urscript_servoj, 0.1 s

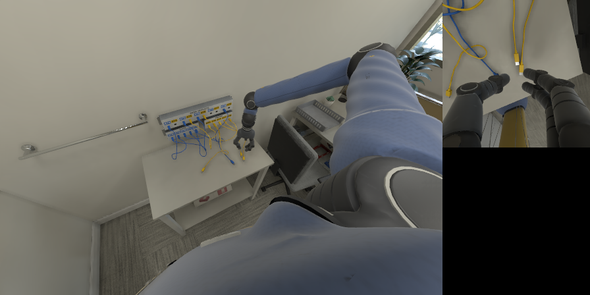R joints 94 62 -126 108 -58 -7 -104, 625 -466 127, -1 2 -100, -54 -84 -1, 25, tips 0 -24 177, 15 23 178, -15 23 178. Torso joints 892. Base. Head -27 51. Camera 124 -44 922, 56 -28 -78, -45 -89 0
servoj([1.6354, 1.0811, -2.1927, 1.8781, -1.0142, -0.1207, -1.8235])
rq_move(213)
set_thumb([0.000, -0.024, 0.177])
set_index([0.015, 0.023, 0.178])
set_middle([-0.015, 0.023, 0.178])
set_torso([0.892])
set_base([0.000, 0.000, 0.0000])
set_head([-0.4696, 0.8894])

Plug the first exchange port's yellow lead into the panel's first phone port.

servoj([1.5554, 1.0899, -2.1668, 1.8596, -0.9793, -0.1708, -1.9732])
rq_move(214)
set_thumb([0.000, -0.025, 0.177])
set_index([0.015, 0.024, 0.178])
set_middle([-0.015, 0.024, 0.178])
